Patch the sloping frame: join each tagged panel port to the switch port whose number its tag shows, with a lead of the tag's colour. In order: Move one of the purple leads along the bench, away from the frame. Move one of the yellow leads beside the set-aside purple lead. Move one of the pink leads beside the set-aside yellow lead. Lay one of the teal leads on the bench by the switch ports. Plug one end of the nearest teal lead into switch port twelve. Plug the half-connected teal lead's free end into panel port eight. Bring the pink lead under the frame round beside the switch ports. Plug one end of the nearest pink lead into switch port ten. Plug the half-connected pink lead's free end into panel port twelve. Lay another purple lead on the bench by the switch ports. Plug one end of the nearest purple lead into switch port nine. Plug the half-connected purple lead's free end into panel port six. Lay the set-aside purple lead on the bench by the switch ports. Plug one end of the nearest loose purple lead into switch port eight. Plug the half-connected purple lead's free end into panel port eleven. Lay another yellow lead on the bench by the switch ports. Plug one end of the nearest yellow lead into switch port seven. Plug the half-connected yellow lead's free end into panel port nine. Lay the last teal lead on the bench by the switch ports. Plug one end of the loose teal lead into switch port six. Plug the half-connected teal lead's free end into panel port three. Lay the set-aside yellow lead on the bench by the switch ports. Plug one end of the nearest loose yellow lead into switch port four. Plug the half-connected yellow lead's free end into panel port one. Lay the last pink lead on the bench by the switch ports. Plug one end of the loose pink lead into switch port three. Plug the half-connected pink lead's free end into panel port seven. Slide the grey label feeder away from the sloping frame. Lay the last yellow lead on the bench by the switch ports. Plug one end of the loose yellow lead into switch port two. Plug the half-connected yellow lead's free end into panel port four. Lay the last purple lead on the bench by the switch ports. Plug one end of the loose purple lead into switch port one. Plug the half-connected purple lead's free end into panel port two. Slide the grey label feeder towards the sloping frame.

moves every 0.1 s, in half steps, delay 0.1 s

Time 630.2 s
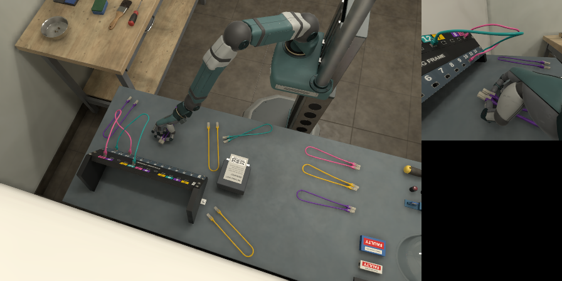C568 R430809374480570432404500528012t517528607i518564608m506545563e515702428

R495524489
R497516495
R499506498
hold
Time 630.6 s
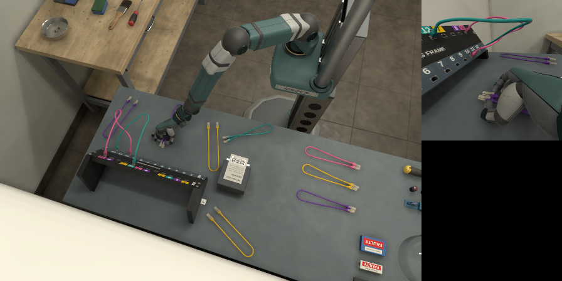C568 R430813372481570431404500527012t517528607i518564608m506545563e514707427

hold
Rt499505498i501491496
Rt500502499i501496498
Rt500499500i500501500
Rt500497500i500503500
